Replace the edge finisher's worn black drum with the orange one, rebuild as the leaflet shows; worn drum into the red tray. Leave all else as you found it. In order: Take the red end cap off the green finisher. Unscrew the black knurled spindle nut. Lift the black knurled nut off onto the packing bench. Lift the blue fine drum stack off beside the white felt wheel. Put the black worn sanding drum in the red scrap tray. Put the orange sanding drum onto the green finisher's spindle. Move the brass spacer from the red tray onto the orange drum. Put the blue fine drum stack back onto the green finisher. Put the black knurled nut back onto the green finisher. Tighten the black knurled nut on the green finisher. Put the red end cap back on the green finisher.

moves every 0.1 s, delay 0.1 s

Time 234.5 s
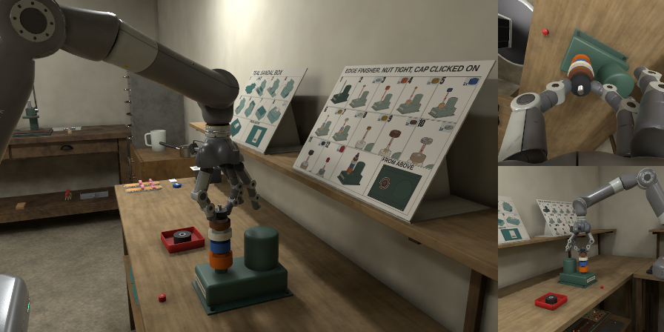C514 R482578473500600499583501556029t500473675i530595676m500524677r470595676e413480409

R501500498500548499500
R501500498500548500500
R501500498500548500500
R501500498500548500500
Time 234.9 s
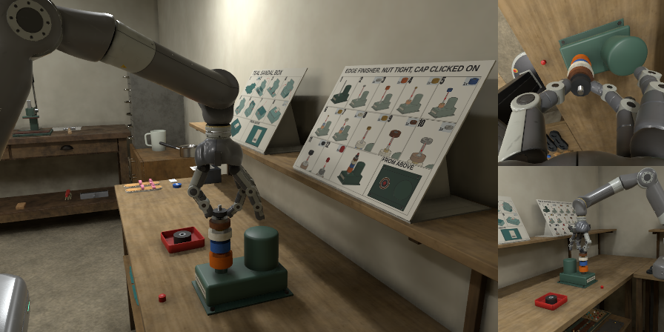C514 R482578473500600500599500485029t500473675i530595676m500524677r470595676e410480412

R501500498500548499500
R501500498500547499500
R501499498500540500500
R501500498500533500500
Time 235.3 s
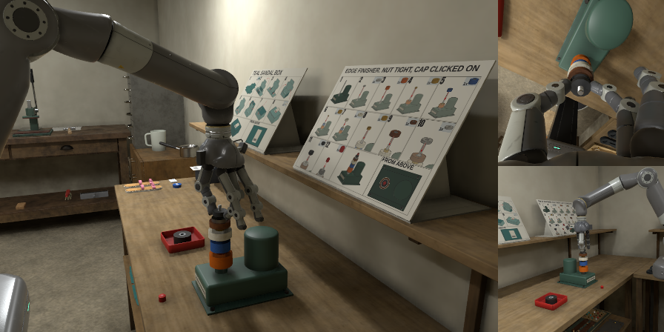C514 R482578473500600500567500426028t500472675i530595676m500524677r470595676e408481414

R500500498500530500500
R500499498500530500500
R500500498500530500500
R500500498499530500500
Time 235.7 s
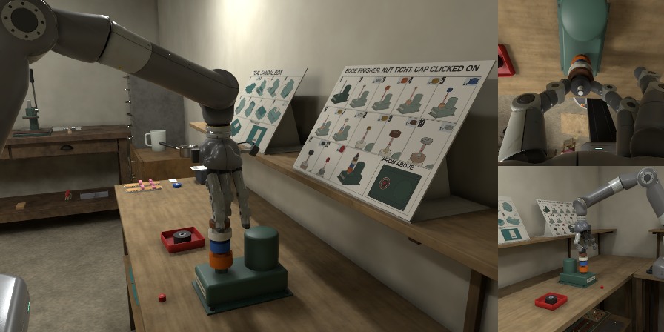C514 R482578472500600500526500404029t500472675i530595676m500524677r470595676e407481415

R500500498499531500500
R500500499500531500500
R499500499500531500500
R497500499500531500500
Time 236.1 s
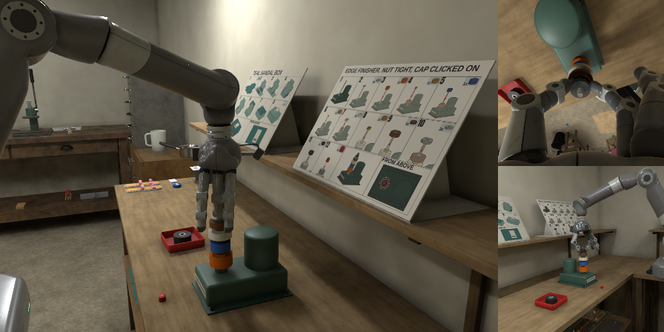C514 R483578472500600500480500402028t500472676i530595676m500524677r470595676e406481417

R496500500500531500500
R498500500500531500500
R499500500500531500500
R497500502500530501500t500519493i500499501m500475490
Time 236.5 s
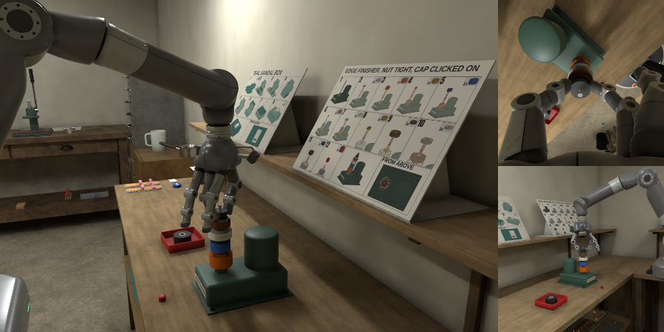C514 R483578471501600500438500422027t500473675i530595676m500524677r470595676e404482419

R496500503500530501500
R495500504500528500500e493503509
R494500506501517500500
hold
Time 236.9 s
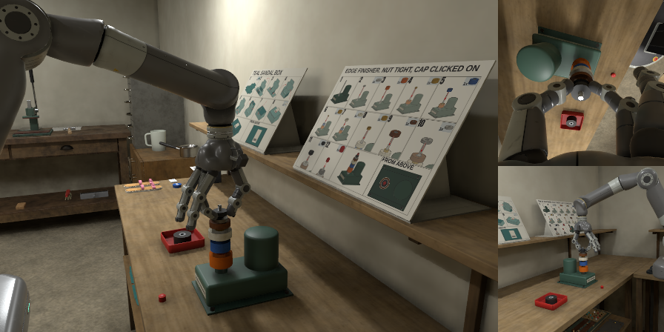C514 R483578471501600499413500450025t500475675i530594676m500523677r470595676e402483421

hold
R500500501500500500500
hold
hold
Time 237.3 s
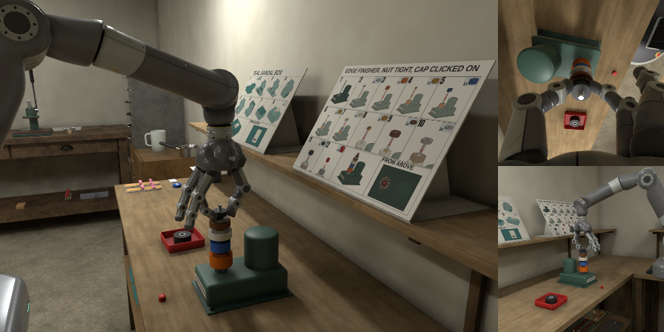C514 R483578470501600499413500451025t500475675i530594676m500523677r470595676e402483421

R499500501
R500500500500500500500
hold
hold
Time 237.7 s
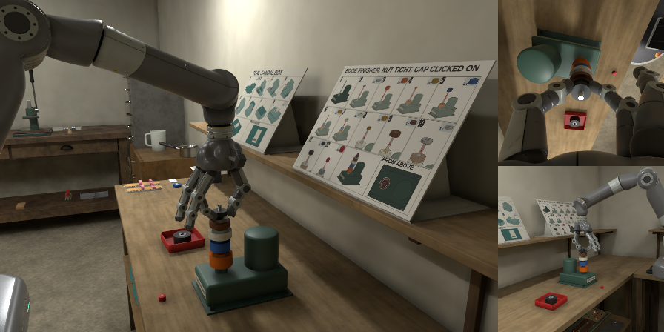C514 R483578470500600499413500450025t500475675i530594676m500523677r470595676e402483421

hold
Rt500514495m500476491
Rt500506498m500489497
Rt500499500m500501500
Rt500498500m500502500
Rt500497500m500503500
Rt500496500m500503500
Rt500494500i500511494m500506500r500511494
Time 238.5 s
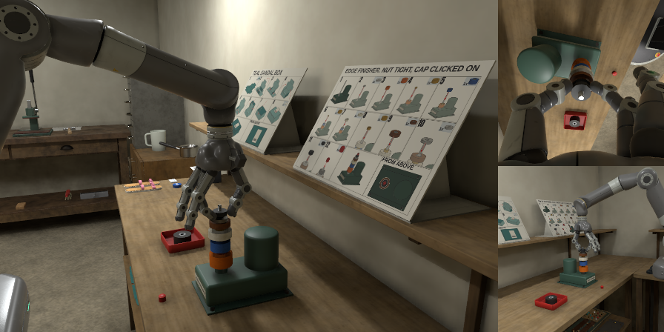C514 R483578470500600499413500451031t500472675i530594676m500527678r470595676e402483421

R500500500i500519489r500519489
Rt500496501i500520488r500520488
Rt500497501i500518488r500518488
Ri500512491
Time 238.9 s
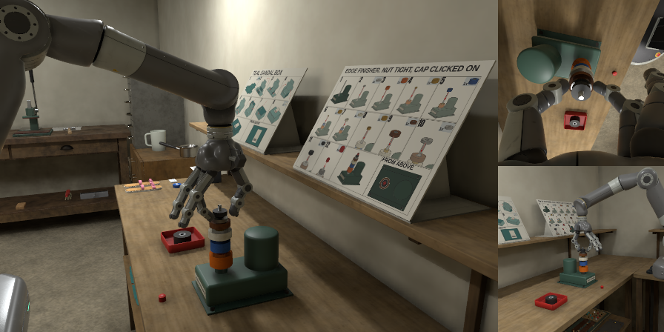C514 R483578470501600499413500451042t500467675i530613666m500532678r470614665e402483421

Ri500508494r500507494
hold
Ri500502498r500502498
hold
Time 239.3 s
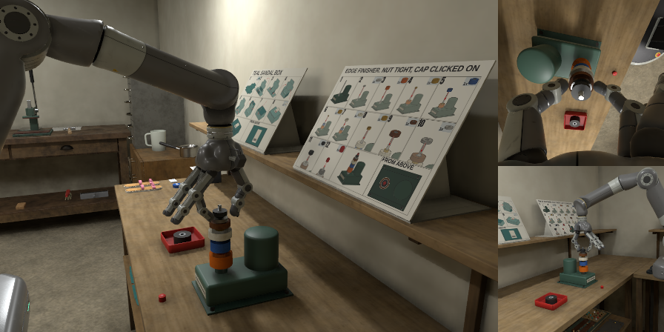C514 R483578470501600499413500451043t500466676i530624657m500532678r470623658e402483421

Ri500501499r500501499
R498495502i500504496
R496489505t500502500i500503497m500499500
R494480505500499501500t500505500i500503497m500496500
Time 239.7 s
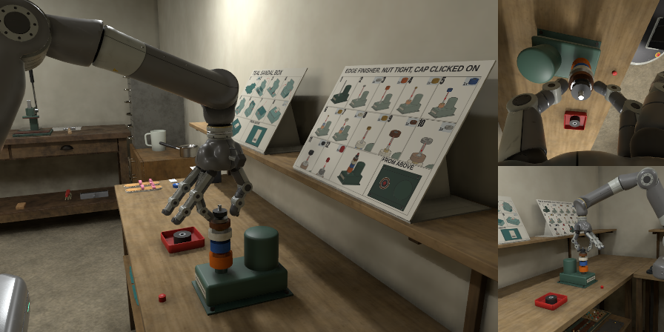C514 R483577471501600499413500451043t500466676i530622659m500532678r470624657e401482421

R492473502500498501500
R483475499500494500500t500505500m500496500
R470484497500491500500m500496500
R462502496500488500500i500503497r500499501
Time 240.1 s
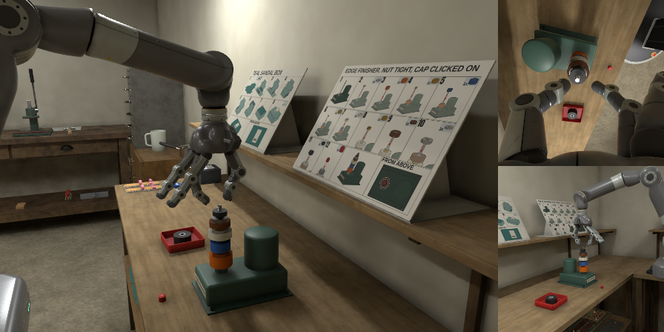C514 R477567472500600500416500445033t500471676i530621660m500528678r470624657e397478414

R461521495500486501500i500504497m500500501r500501500
R465536494500485501500t500503499m500497499r500500501
R470545495500485500500t500501500m500499500r500499500
R474550495500485500500r500499500
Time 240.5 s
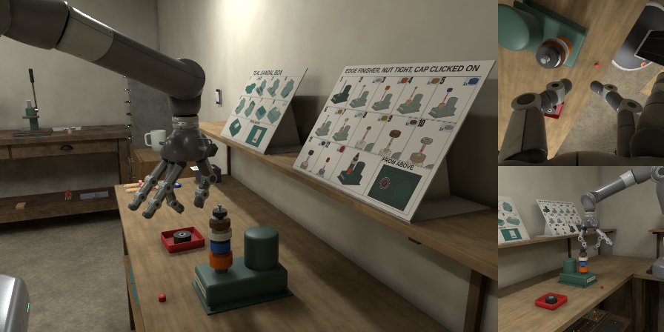C514 R461578469500600500430500428029t500473676i530624658m500525677r470624657e392475406

R477552495500485501500r500501499
R479552495500484501500
R480553495501483500500
R482548495501486500500
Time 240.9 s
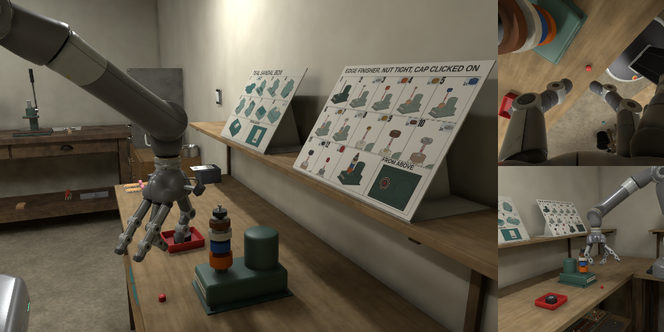C514 R450601467499600500450500413029t500473676i530625657m500525678r470625657e393477411

R485541495500489500500
R489530497500493500500
R493519498501497500500
R497509498
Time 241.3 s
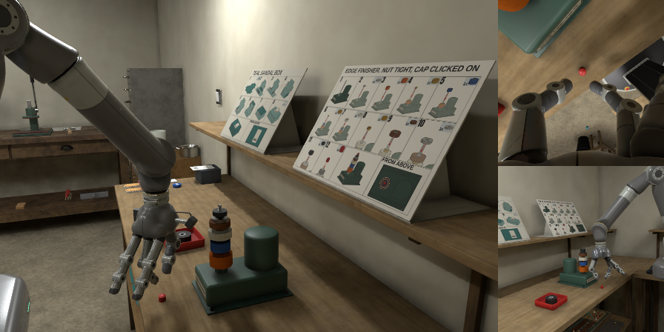C514 R444618466499600500463500407029t500473676i530625657m500525678r470625657e394479417

R499503499
hold
hold
R503504499
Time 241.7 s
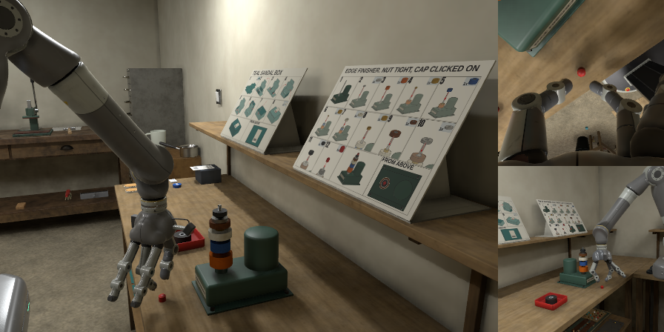C514 R444619465500600500463500407029t500473676i530625657m500525678r470625657e394479417

R505509497
R504515497
R502518498t500504500m500497500
R501517499t500505500m500496500
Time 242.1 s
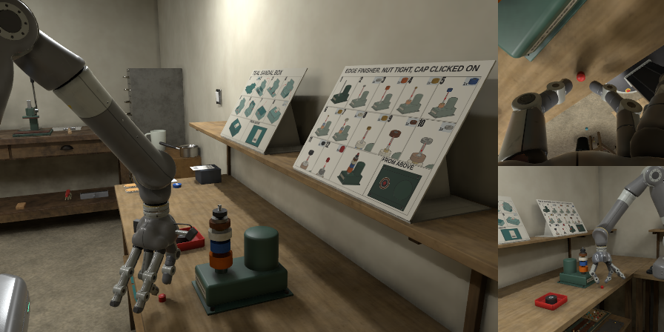C514 R446624464499600500463500407029t500473676i530625657m500525678r470625657e397482422

R501513500m500496500
R500507500t500505500m500496500
R500503500t500505500m500496500
Rt500505500m500496500
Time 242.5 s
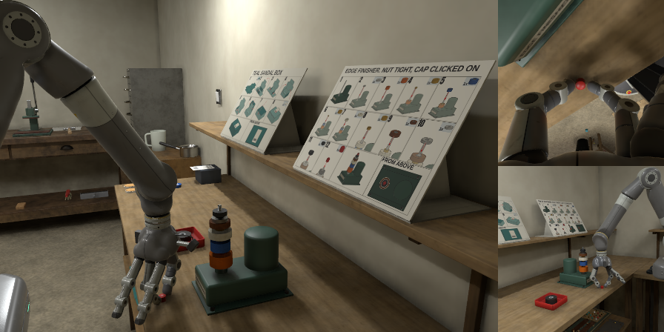C514 R446629464499600500463500407018t500479676i530625657m500520678r470625657e398483424

Rt500502500m500496500
Rt500502499i500499501m500496499r500499501
Rt500506497i500495505m500490496r500495505
R500499500t500510496i500493506m500484493r500493506
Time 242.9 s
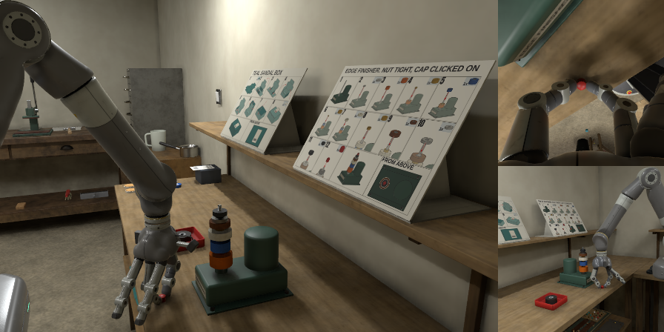C514 R446629464500600501463500407014t500481676i530624657m500518678r470624657e398483424

R500494500t500511496i500492507m500484493r500493506
R501486500i500491507m500484494r500492506
R504473501i500493505r500492506
R508462504i500494504r500492506
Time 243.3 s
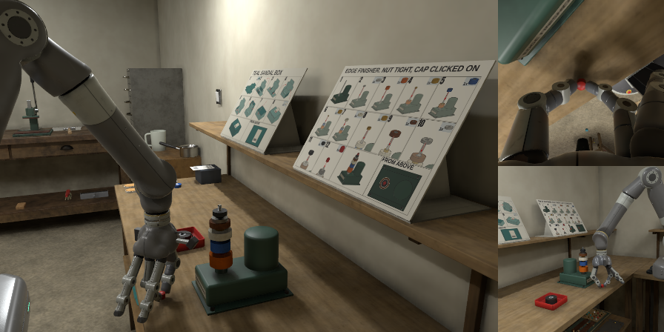C514 R446625464500600501463500407012t500482675i530613666m500517677r470615665e396481420

R514454506499500500500i500496503r500492505
R519449509i500495503r500492505
R522447510
R522447510i500498501r500494503
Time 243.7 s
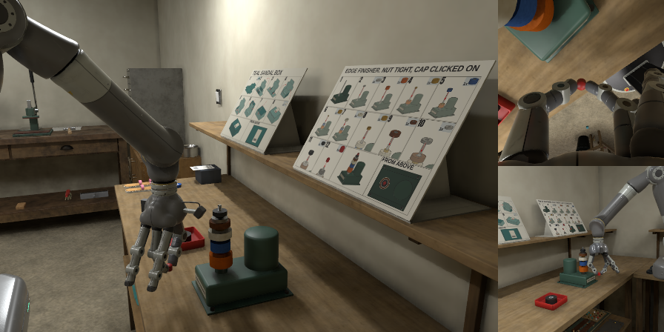C514 R453604468500600500463500407012t500482675i530607671m500517677r470605671e394477411

R524448509i500498501
R526449509i500497502r500496502
R530451508r500496502
R533455507
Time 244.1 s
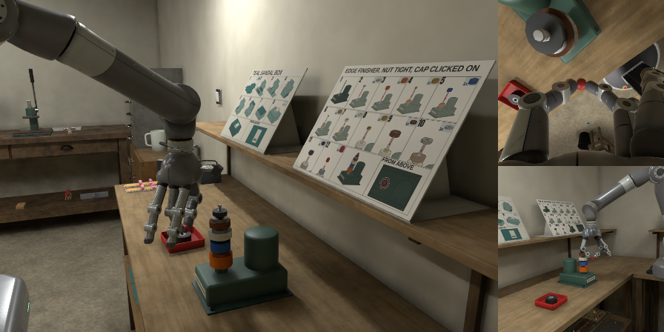C514 R463580472500600500463500407012t500482675i530604673m500517677r470600674e396476410

R537466504
R537479501i500501499r500498501
R529491498
R518498498
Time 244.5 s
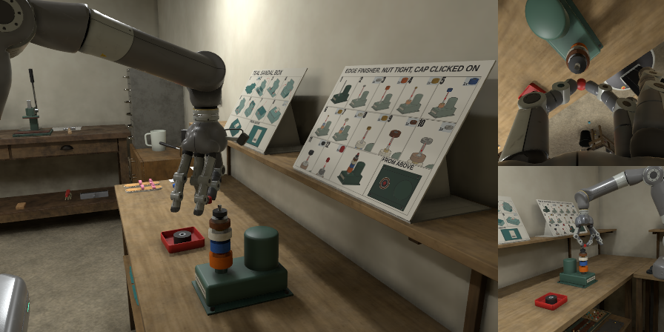C514 R479567473500600500463500407012t500482675i530603673m500517677r470597676e402480415

R508500499i500498501r500499500
R503500499
hold
R500500500i500497501r500499500
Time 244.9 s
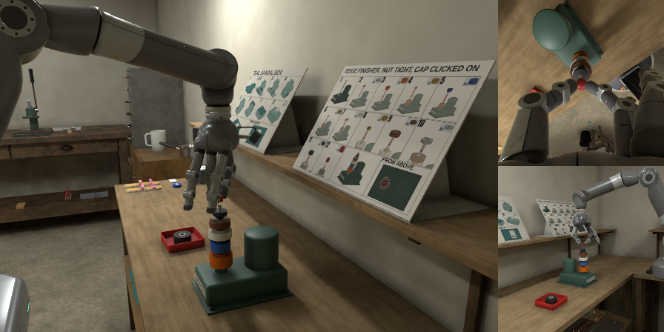C514 R482567472499600500463500407012t500482675i530602674m500517677r470595676e403480416

hold
hold
Ri500497501
R499500500i500496502
hold
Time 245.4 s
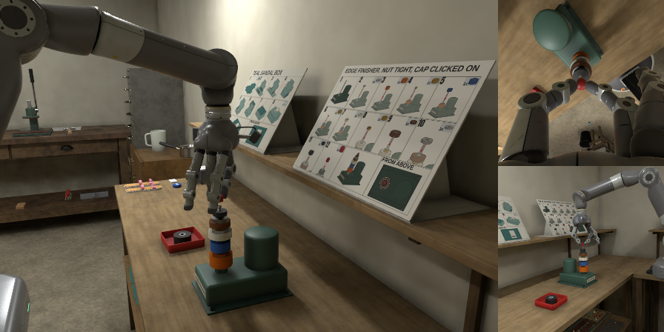C514 R482567473500600500463500407012t500482675i530597675m500517677r470594676e403480416

hold
R500500500
hold
R500502500
R501505500
R501507501
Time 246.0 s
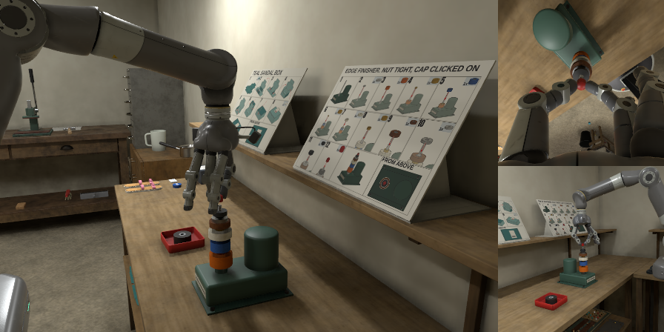C514 R482568473500600500463500407012t500482675i530595677m500517677r470594676e403480416

R500508501
R500507500
hold
hold
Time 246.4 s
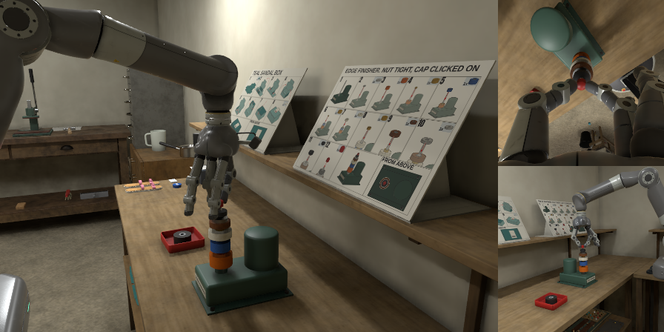C514 R482571473500600500463500407012t500482675i530595677m500517677r470594676e404481417

hold
hold
R500502499t500513495i500500499m500481492r500501500
R500504499t500517493m500474489
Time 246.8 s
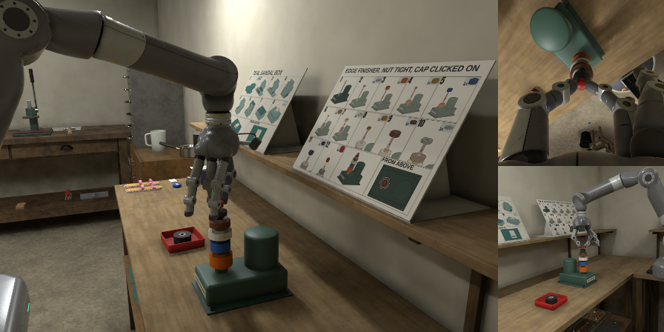C514 R482571473500600500463500407012t500482675i530595677m500517677r470594676e404481417

R500505500m500473488
R500506500t500518492
R500508500r500499500
R500509500i500500501
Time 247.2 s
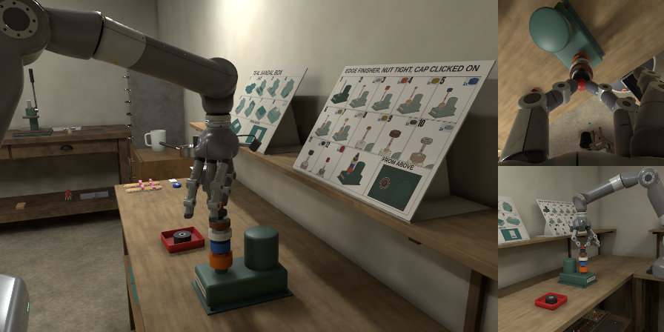C514 R482572473500600500463500407011t500483675i530595676m500517677r470595676e404481417

R500509500t500517493
hold
hold
R500504500t500509497m500486495
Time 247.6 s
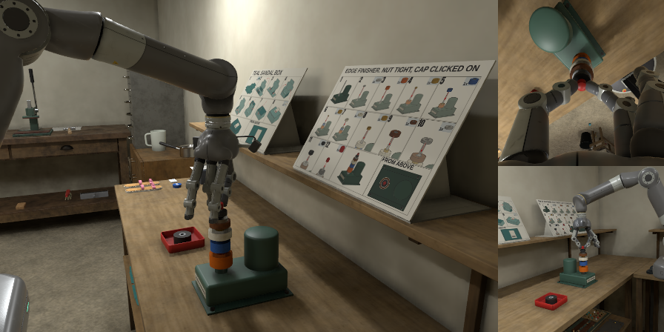C514 R482573473500600500463500407011t500483675i530595677m500517677r470594676e404481417

R500500500t500500499m500499500
R500499500t500499500m500501500
R500498499t500497500i500501500m500502500
R500493499t500497500m500503500
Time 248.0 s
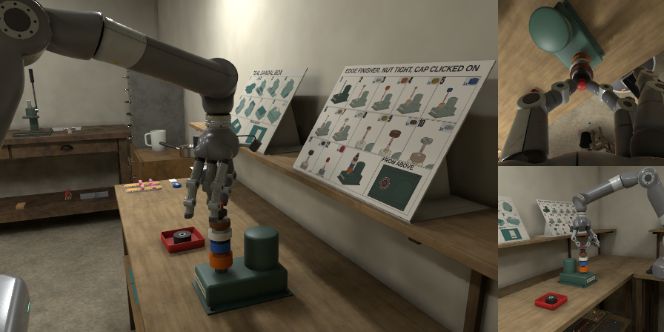C514 R482572473500600500463500407016t500480675i530595677m500520678r470594676e404481417

R499488499t500491500i500508495m500508500r500509496
R498483499t500488500i500518489m500510500r500519490
R495480499t500495500i500520487m500503500r500520488
R486476495t500490500i500518488m500508500r500516489
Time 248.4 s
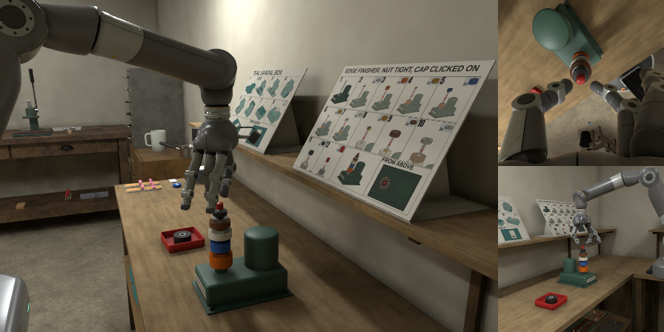C514 R481565472500600500463500407033t500471675i530611667m500528678r470611668e402480415

R476474491t500484500i500512491m500515500r500512490
R466473486t500477500i500508494m500523500r500509493
R458474484t500473500m500526500
R454476483t500479500i500502498m500519500r500503498
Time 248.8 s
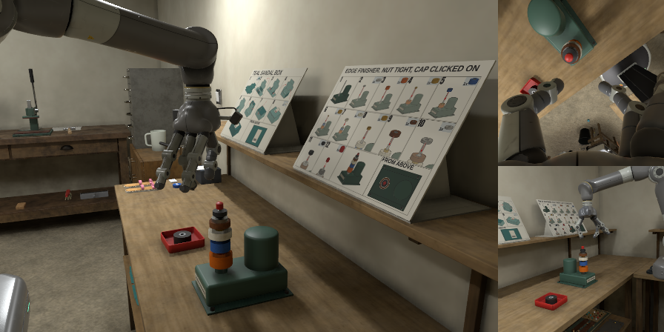C514 R467553467500600501463501407076t500450676i530624658m500549678r470624658e394473400

R454479483t500487500m500511500
R458483484i500501499
R465486487i500504496
R475490491
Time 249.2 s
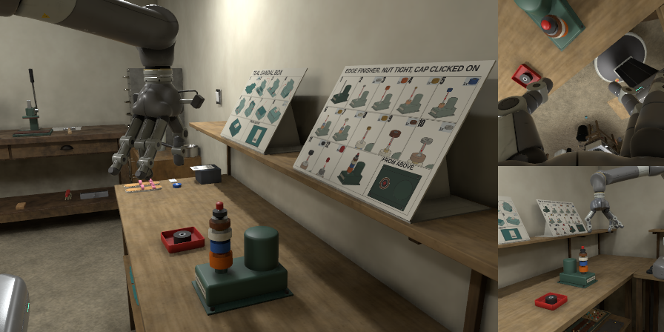C514 R449545460501600501463501407098t500438676i530622659m500560678r470625657e389470381

R485495495
R493498498
hold
hold
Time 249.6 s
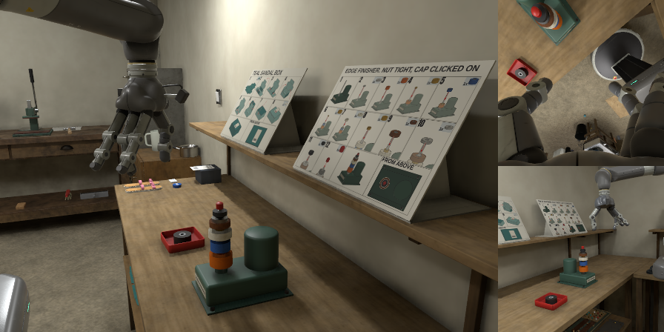C514 R445544458500600500463500407099t500438676i530622659m500560678r470625657e388470377

hold
hold
hold
hold
